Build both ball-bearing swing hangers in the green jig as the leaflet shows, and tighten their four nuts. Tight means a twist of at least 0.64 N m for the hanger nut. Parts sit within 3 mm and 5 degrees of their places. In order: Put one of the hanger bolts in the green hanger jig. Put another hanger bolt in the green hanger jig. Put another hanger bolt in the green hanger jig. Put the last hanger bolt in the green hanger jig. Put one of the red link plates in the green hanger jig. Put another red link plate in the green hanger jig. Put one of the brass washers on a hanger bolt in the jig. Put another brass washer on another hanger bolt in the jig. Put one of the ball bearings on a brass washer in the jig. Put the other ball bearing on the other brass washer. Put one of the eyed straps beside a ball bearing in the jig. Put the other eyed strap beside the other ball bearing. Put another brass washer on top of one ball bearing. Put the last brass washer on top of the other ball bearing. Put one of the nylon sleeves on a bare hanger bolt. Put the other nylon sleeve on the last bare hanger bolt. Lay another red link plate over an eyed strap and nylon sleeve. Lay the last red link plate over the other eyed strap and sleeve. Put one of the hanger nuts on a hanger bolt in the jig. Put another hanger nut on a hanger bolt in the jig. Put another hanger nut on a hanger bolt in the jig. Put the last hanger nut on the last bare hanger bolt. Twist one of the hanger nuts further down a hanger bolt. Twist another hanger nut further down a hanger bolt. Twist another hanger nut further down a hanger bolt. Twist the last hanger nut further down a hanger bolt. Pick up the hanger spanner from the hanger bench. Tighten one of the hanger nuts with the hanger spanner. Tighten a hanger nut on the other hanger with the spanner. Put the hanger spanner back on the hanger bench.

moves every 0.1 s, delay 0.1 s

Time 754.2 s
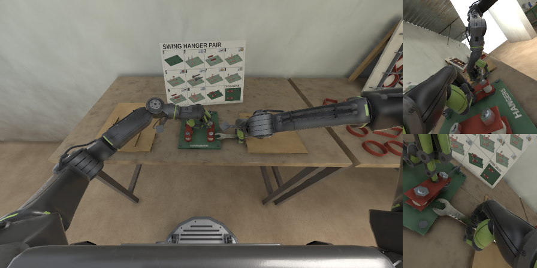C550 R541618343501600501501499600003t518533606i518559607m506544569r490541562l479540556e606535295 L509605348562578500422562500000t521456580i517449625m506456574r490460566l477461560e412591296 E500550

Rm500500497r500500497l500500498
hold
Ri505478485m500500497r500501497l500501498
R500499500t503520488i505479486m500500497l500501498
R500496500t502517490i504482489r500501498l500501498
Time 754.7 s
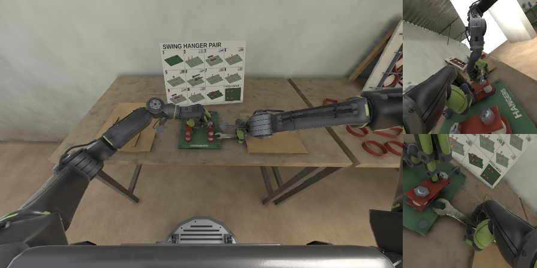C550 R541618343501600501501499600003t518533606i518559608m506544566r490541558l479541553e606535295 L509605348562578500422562500000t521456580i517449625m506456574r490460566l477461560e412591296 E500550

R500492500t502515492i503484491m500501498r500501498l500501498
R500488500t501513493i503486492 Li499499500
R500484499t501512494m500501499r499501499
R500479499t501511495i502487493r499501499
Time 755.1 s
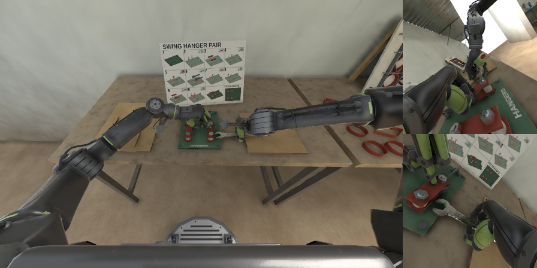C550 R541613343501600501501499600004t518533606i518559608m506545563r490542556l478542551e607533294 L509605348562578500422562500000t521456580i517449625m506456574r490460566l477461560e412591296 E500550

R500477500t501510495i503488493
R500477500r500501500e503486493
R500479499t501510495e501487494
R500487499i499489493e501492496
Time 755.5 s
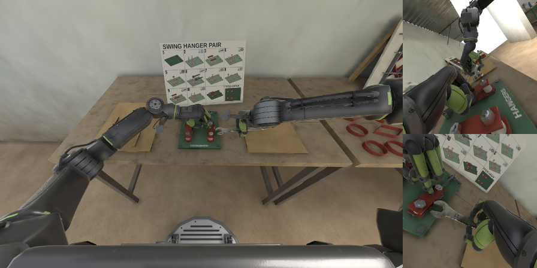C550 R541604343501600501501499600004t517533606i522559608m506545563r490543556l478542551e608527291 L509605348562578500422562500000t521456580i517449625m506456574r490460566l477461560e412591296 E500550

Rt502509495e501496498
hold
hold
R499500497500503500500i502489494
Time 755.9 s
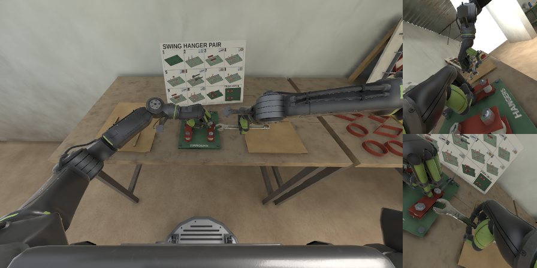C550 R541603343501600501501499600004t518533606i518560608m506545563r490543556l478542551e608526291 L509605348562578500422562500000t521456580i517449625m506456574r490460566l477461560e412591296 E500550

R499502493500507499500
R498504488500510499500
R497505486500512500500
R498507489500510500500
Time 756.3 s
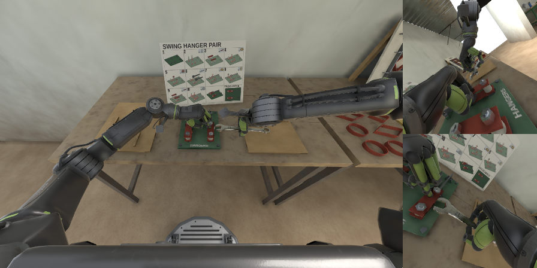C550 R540604339502600501513499599004t518533606i518560608m506545563r490543556l478542551e604527294 L509605348562578500422562500000t521456580i517449625m506456574r490460566l477461560e412591296 E500550

R499507493500507500500
R500504496
hold
hold
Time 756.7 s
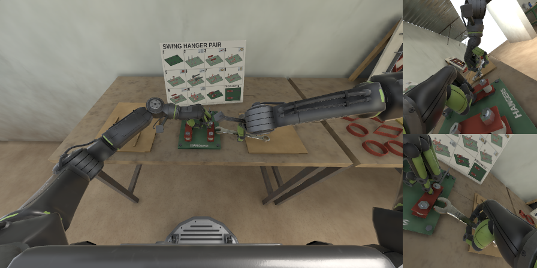C550 R539606337502600501521499598004t518533606i518560608m506545563r490543556l478542551e603528296 L509605348562578500422562500000t521456580i517449625m506456574r490460566l477461560e412591296 E500550

hold
hold
R500500502500497500500
R499501503500493501500
